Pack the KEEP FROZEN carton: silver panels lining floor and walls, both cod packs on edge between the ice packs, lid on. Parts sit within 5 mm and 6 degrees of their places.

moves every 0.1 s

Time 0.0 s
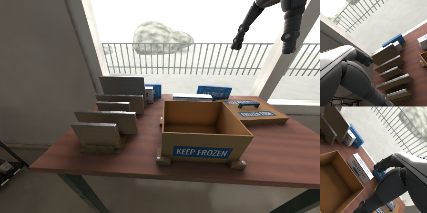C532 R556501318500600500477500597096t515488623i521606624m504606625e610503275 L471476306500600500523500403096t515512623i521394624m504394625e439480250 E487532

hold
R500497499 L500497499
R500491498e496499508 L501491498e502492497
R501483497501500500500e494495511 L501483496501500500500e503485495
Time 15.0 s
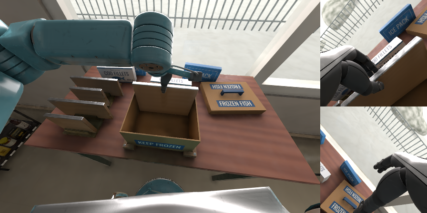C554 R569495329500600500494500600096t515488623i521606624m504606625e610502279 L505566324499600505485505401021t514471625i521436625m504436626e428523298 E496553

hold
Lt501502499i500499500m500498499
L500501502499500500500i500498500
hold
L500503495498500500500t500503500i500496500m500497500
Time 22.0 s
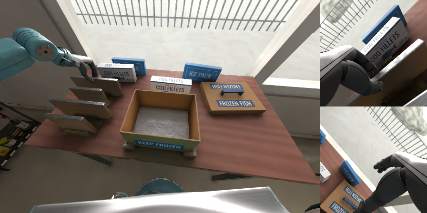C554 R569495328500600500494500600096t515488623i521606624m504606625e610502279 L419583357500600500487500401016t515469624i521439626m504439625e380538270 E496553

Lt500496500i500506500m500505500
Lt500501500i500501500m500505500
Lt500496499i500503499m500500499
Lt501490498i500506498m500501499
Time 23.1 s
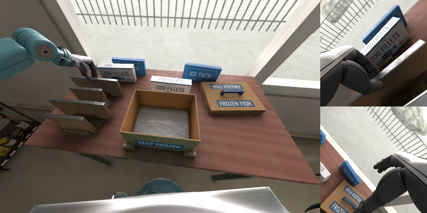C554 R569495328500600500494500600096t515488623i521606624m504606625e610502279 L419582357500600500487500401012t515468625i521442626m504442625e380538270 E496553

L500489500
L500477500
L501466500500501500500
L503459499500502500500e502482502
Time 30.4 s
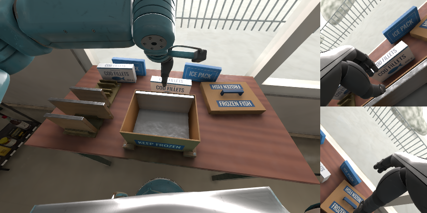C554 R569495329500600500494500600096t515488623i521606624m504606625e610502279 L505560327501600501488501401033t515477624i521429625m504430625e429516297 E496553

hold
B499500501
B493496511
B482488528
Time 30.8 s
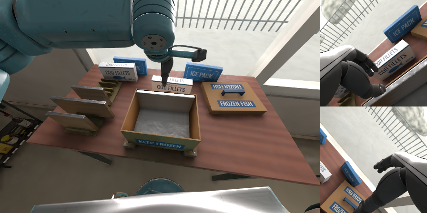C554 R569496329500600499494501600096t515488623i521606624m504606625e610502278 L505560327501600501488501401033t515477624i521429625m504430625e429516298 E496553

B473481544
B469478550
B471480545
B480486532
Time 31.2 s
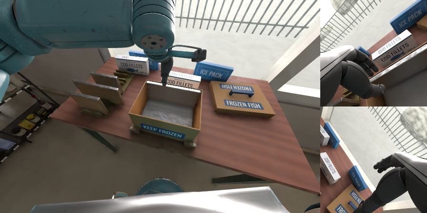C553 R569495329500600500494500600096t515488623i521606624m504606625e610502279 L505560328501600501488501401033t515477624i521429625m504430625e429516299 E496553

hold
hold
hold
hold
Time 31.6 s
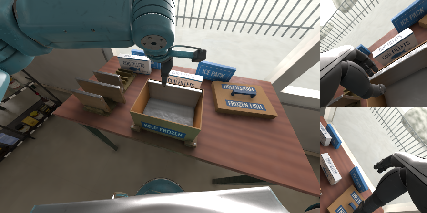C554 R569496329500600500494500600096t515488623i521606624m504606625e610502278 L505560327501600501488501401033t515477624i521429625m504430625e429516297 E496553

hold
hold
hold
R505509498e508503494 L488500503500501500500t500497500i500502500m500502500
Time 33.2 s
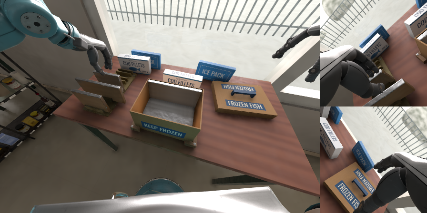C554 R598544319500600500494500600096t515488623i521606624m504606625e635530244 L444561344500600500474500403027t515474624i521433626m504432625e384526274 E496553

R514524495 L450508514500504500500e483508480
R508513498 L455520512e486512483
L463530510500501500500e489514486
L478533506
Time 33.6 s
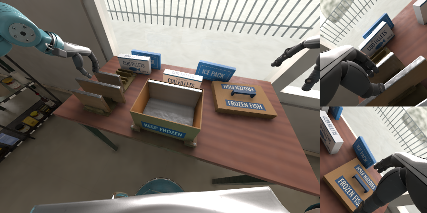C554 R601549318500600500494500600096t515488623i521606624m504606625e636533238 L426570349501600500471500404027t515474624i521433626m504432625e378531267 E496553

L491527502
L498516500
hold
hold
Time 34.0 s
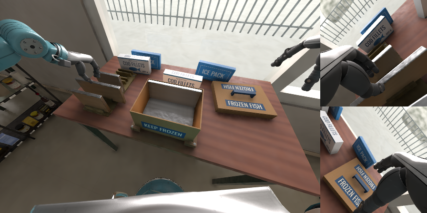C554 R601549318500600500494500600096t515488623i521606624m504606625e636533238 L425576349500600500471500404027t515474624i521433626m504432625e377534266 E496553

hold
L501506500
L501513501
L500517501
L500515500
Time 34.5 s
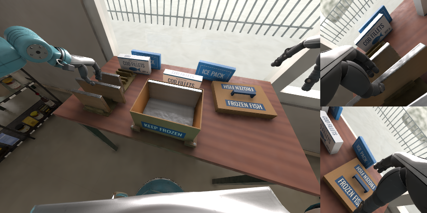C554 R601549318500600500494500600096t515488623i521606624m504606625e636533238 L425580349500600500471500404027t515474624i521433626m504432625e377535266 E496553

L500509499
hold
hold
L500500501t500499500i500504499m500502500
Lt500497500i500507499m500505500
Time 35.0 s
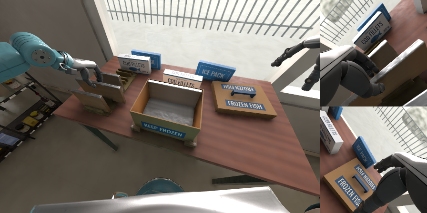C554 R601549318500600500494500600096t515488623i521606624m504606625e636533238 L425583349500600500471500404026t515474624i521434626m504433625e377536266 E496553

Lt500497501i500506500
Lt500497500i500504500m500505500
Lt500496500i500504500m500505500
Lt500496500i500505500m500505500
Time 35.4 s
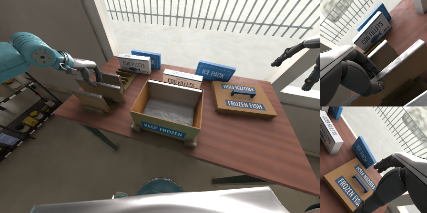C554 R601549318500600500494500600096t515488623i521606624m504606625e636533238 L425583349500600500471500404016t515470624i521440625m504439625e377536266 E496553

Lt500496500i500505500m500505500
Lt500499500i500501500m500501500
Lt500494498i500503498m500501499
Lt501488496i499506497m500502498
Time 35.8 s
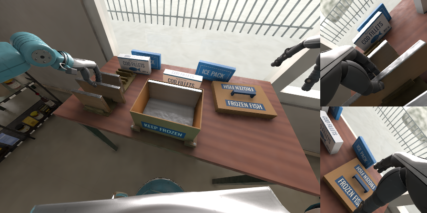C554 R601549318500600500494500600096t515488623i521606624m504606625e636533238 L425583349500600500471500404014t515470625i521442626m504441625e377536266 E496553

Lt501486496i499508497m500504498
hold
Li500509497
hold
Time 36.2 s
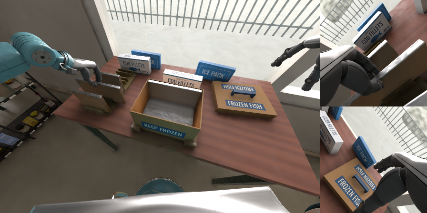C554 R601549318500600500494500600096t515488623i521606624m504606625e636533238 L425583349500600500471500404012t515468624i521442625m504441625e377536266 E496553

hold
L500489500
L500477500
L501467499500502500500
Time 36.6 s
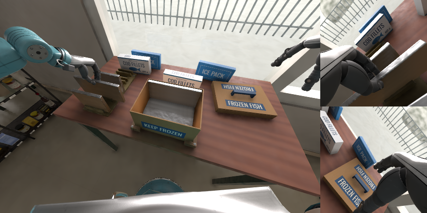C554 R601549318500600500494500600096t515488623i521606624m504606625e636533238 L425578349500600500471500404012t515468624i522442625m504441625e377535266 E496553

L503461498500503500500e502483502
L507454497500504500500
L513451494499504501500
L522455490499504501500
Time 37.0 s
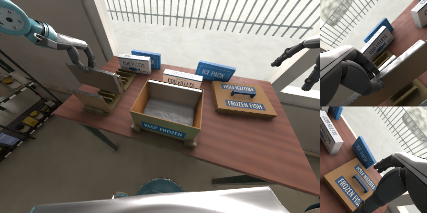C554 R601549318500600500494500600096t515488623i521606624m504606625e636533238 L428560348500600500466500406012t515468624i522442625m504441625e379528268 E496553

L531461486500505500500
L539471482500505500500
L544481479499505500500
L547490478499505500500e512487511
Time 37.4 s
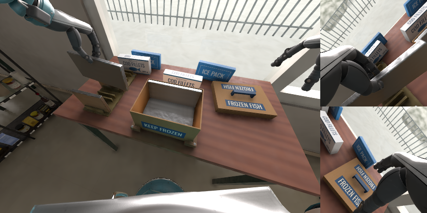C554 R601549318500600500494500600096t515488623i521606624m504606625e636533238 L444547341499600499459499409012t515468624i522442625m504441625e383522272 E496553

L548496477500504500500
L548499477500504500500
L549500477499505499500
L549500477499505499500
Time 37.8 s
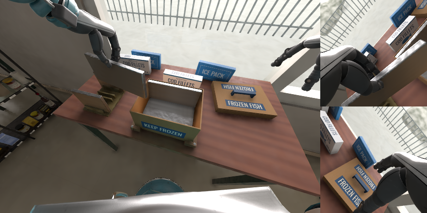C554 R601549318500600500494500600096t515488623i521606624m504606625e636533238 L464546331499600499454499411012t515468624i522442625m504441625e390517278 E496553

L548500477500505500500e525487517
L548500477500505500500
L548500477499505500500
L548501477499505500500
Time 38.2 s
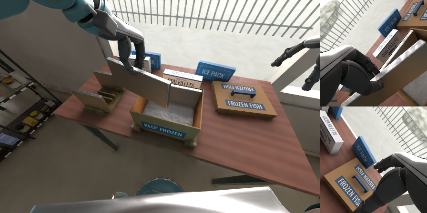C554 R601549318500600500494500600096t515488623i521606624m504606625e636533238 L484546321499600498447498415012t515468624i522442625m504441625e402512286 E496553

L548501478500504499500
L542501480500503499500
L535502483500503500500e530491509
L527504487e522493506
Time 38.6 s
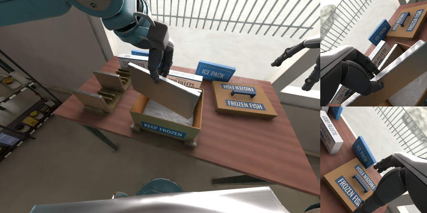C554 R601549318500600500494500600096t515488623i521606624m504606625e636533238 L502547312499600498443498418012t515468624i522442625m504441625e416509291 E496553

L520505491e518495504
L510503495
L503501498500500499500
hold
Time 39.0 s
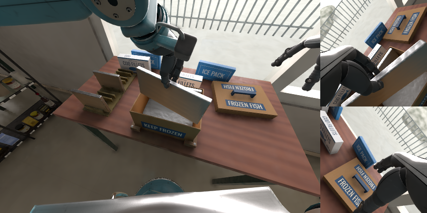C554 R601549318500600500494500600096t515488623i521606624m504606625e636533238 L508548309499600499443498418012t515468624i522442625m504441625e421507292 E496553

hold
L500503501499499499500
L500508502
L499515501500499499500
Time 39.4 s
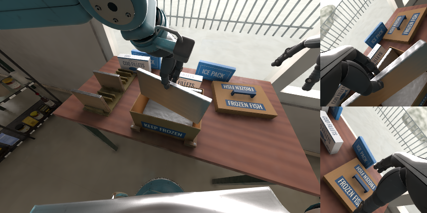C554 R601549318500600500494500600096t515488623i521606624m504606625e636533238 L508550310500600498443498418012t515468624i522442625m504441625e420508293 E496553

L499522499500498500500
L498529495500495500500
L497533491500491500500
L496532487500487500500
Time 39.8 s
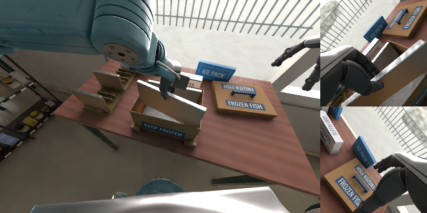C554 R601549318500600500494500600096t515488623i521606624m504606625e636533238 L507561308501600498450499414012t515468624i522442625m504441625e420513294 E496553

L495528483500484500500
L494525483500484501500
L495523485500487501500
L497519490500492500500
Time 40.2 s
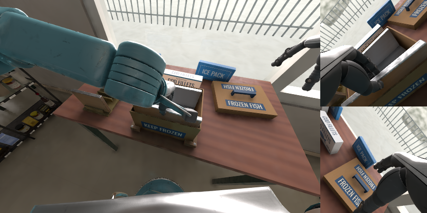C554 R601549318500600500494500600096t515488623i521606624m504606625e636533238 L505572301501600498469499405012t515468624i522442625m504441625e425516296 E496553

L498514494t501491498i499507498e505502501
L499508497t500497499i500502499m500501499e503500500
Lt500501500i500499500m500499500
Lt500501500i500498500m500498500
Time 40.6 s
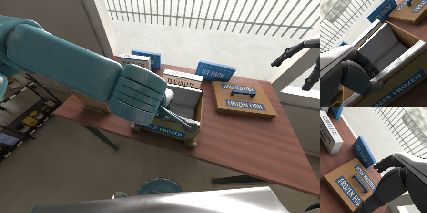C554 R601549318500600500494500600096t515488623i521606624m504606625e636533238 L504576299501600498472499404014t515469624i522441625m504441625e427517297 E496553

Lt500502500i500498500m500498500
Lt500502500i500498500m500498500
Lt500506500i500494500m500494500
Lt500504500i500494500m500494500
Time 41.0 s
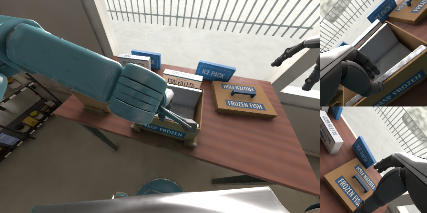C554 R601549318500600500494500600096t515488623i521606624m504606625e636533238 L504576299501600498472499404020t515472624i521438625m504437625e427517297 E496553

Lt500501500i500495500
hold
L500501500t500501500i500497500m500497500
L499503497t500503500i500496500m501496500
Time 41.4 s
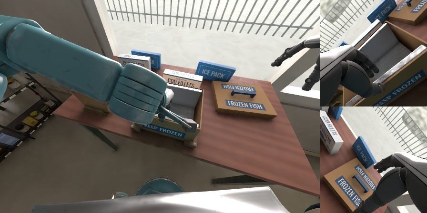C554 R601549318500600500494500600096t515488623i521606624m504606625e636533238 L504576299501600498472499404027t515474624i522432625m504432625e427517297 E496553

L498506494
L499510495
L500513497
L499511496
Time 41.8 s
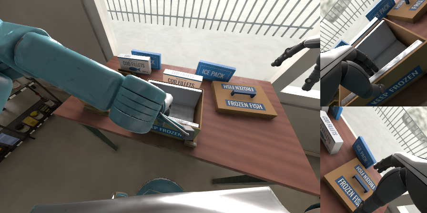C554 R601549318500600500494500600096t515488623i521606624m504606625e636533238 L504580298501600498472499404033t515476624i522429625m505429625e427519298 E496553

L497506493
L498502494
hold
L501498501
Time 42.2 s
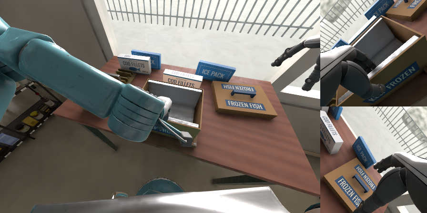C554 R601549318500600500494500600096t515488623i521606624m504606625e636533238 L503582296501600498472499404034t515477624i522428626m505428625e428520298 E496553

L502495504i499502500m499502500
L501495504
Lm500501500
L500500501
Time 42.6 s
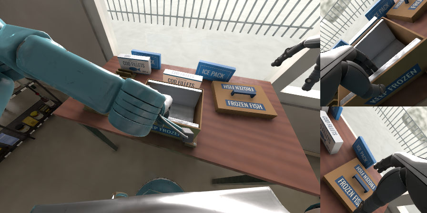C554 R601549318500600500494500600096t515488623i521606624m504606625e636533238 L504580297501600498472499404032t515477624i521430626m504430625e427519298 E496553

Li500499500
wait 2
L500489500t500499500i500502500
L498477502t501494499i500505499m500502499
L487474513t500499500i500501500m500501500
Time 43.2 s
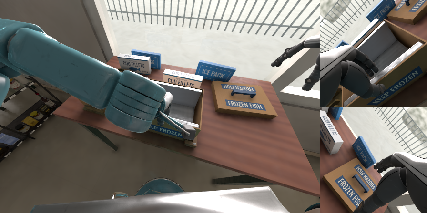C554 R601549318500600500494500600096t515488623i521606624m504606625e636533238 L503576297501600498472499404030t515475624i521431625m504430625e426517297 E496553

L474478525t500495499i500503499m500502500
R499500500 L464485534t500501500i501500500e455498484
L460491537t500498500i500502500e454501481
L459496539501500501500t501494499i500504499m500502499
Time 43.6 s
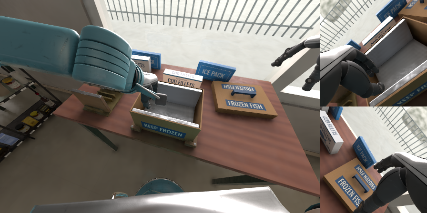C554 R601549318500600500494500600096t515488623i521606624m504606625e636533238 L490569310501600498472498404026t515473624i521433625m504432625e409516291 E496553

L459499539t500500501i499500500m500501500
L458501539t500503501i500498501m500500501
L458500539500501500500m500499501
L459500539
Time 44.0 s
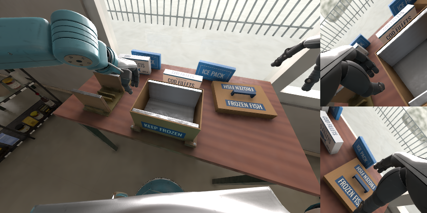C554 R601549318500600500494500600096t515488623i521606624m504606625e636533238 L473569327501600498471499404026t515473624i521433626m504432626e394521283 E496553

L459500539
L459500539501500500500e487505489
L459500539e490503491
L459500539501500501500
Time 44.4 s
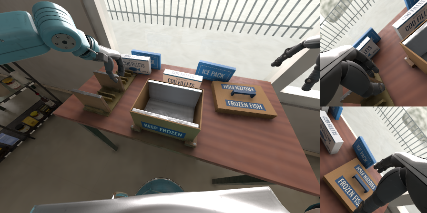C554 R601549318500600500494500600096t515488623i521606624m504606625e636533238 L455568344501600499471499404027t515474625i521432626m504432626e388524278 E496553

L459502539
L460503538
L463504535501501500500
L469506529
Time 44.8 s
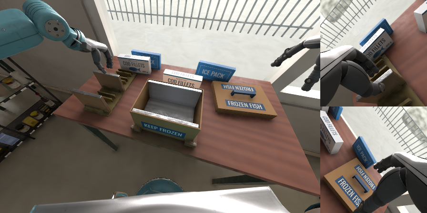C554 R601549318500600500494500600096t515488623i521606624m504606625e636533238 L438570360500600499470499405027t515474625i521432626m504432626e388527279 E496553

L476509523
L485514515
L492517509
L496512503
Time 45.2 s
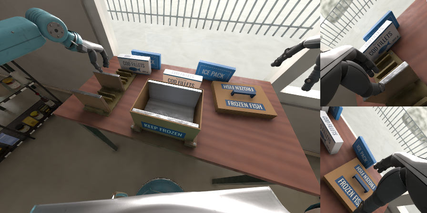C554 R601549318500600500494500600096t515488623i521606624m504606625e636533238 L431575367500600499470499405027t515474625i521432626m504432626e389530280 E496553

L499504501
hold
hold
L500507500e500498500
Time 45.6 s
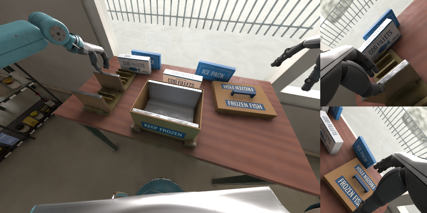C554 R601549318500600500494500600096t515488623i521606624m504606625e636533238 L431576367500600500470500405027t515474625i521432626m504432626e389531280 E496553

L500514500e499503499
L501516500e499506499
L500515500
L500509500
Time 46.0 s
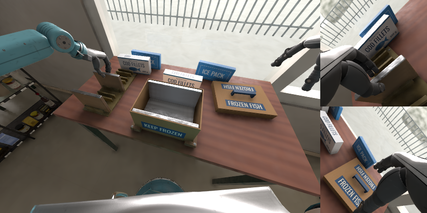C554 R601549318500600500494500600096t515488623i521606624m504606625e636533238 L431583367500600500470500405027t515474625i521432626m504432626e389532280 E496553

hold
hold
Lt500496500i500504500m500503500
Lt500494500i500506500m500505500
Lt500494500i500507500m500506500
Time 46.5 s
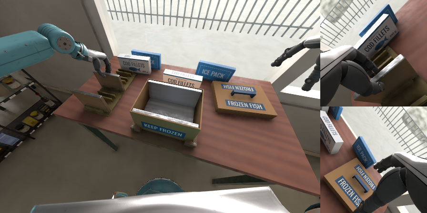C554 R601549318500600500494500600096t515488623i521606624m504606625e636533238 L431583367500600500470500405021t515471625i521436626m504435626e389533280 E496553

Lt500495500i500507500m500506500
Lt500495500i500507500m500506500
Lt500500499i500502500m500506500
Lt500496498i500504498m500501499
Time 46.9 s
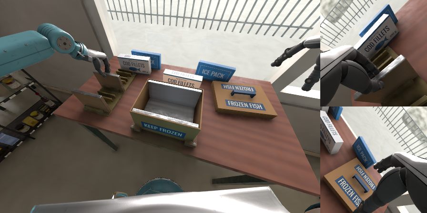C554 R601549318500600500494500600096t515488623i521606624m504606625e636533238 L431583367500600500470500405014t515469625i521441627m504441626e389533281 E496553

Lt501490497i500507497m500501498
Lt501485496i500509497m500502498
Lt501484496i499509497m500504499
Li499510497
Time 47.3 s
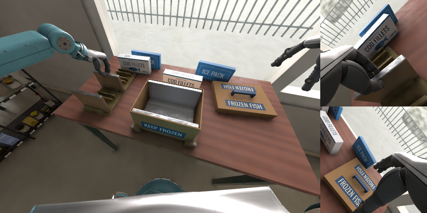C554 R601549318500600500494500600096t515488623i521606624m504606625e636533238 L431583367500600500470500405012t515467624i521441626m504440625e389533280 E496553

Lt501486496m500504498
hold
hold
L500489500
L501477499
